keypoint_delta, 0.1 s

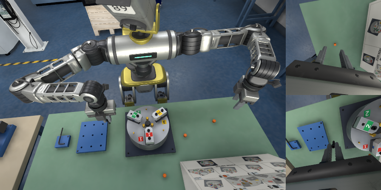R -195 585 292, -1 100 0, 100 1 8, 12. L 392 576 356, 0 100 0, -28 0 -96, 42. Base. Camera 757, -5 81 58, 100 6 0

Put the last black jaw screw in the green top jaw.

R525491512515500494488500505 L500500500500500501500500501 B500500500
